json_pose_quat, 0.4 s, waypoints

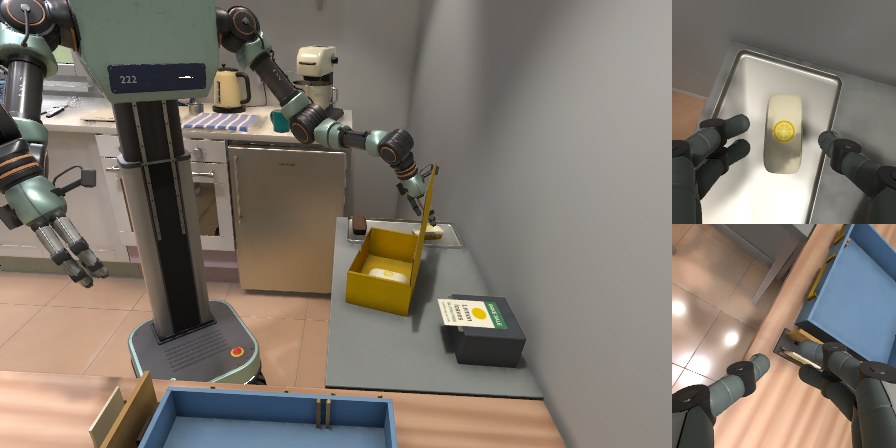R 636 -256 221, 40 33 -86, 92 -11 38, 23, tips 0 -21 145, 12 20 146, -12 20 146. L 571 561 76, 20 46 -87, 91 -40 0, 57, tips 0 38 146, 12 -36 147, -12 -36 147. Base. Camera 1226 -259 562, -71 54 -46, 59 81 4
{"right": {"position": [0.636, -0.256, 0.221], "rotation": [0.021, 0.697, 0.665, 0.267], "gripper": 0.023, "thumb": [0.000, -0.021, 0.145], "index": [0.012, 0.020, 0.146], "middle": [-0.012, 0.020, 0.146]}, "left": {"position": [0.571, 0.561, 0.076], "rotation": [0.141, -0.810, -0.527, -0.216], "gripper": 0.057, "thumb": [0.000, 0.038, 0.146], "index": [0.012, -0.036, 0.147], "middle": [-0.012, -0.036, 0.147]}, "base": [0.000, 0.000, 0.000]}

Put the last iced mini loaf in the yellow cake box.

{"right": {"position": [0.637, -0.256, 0.220]}, "left": {"position": [0.575, 0.565, 0.042], "rotation": [0.143, -0.806, -0.531, -0.219]}}
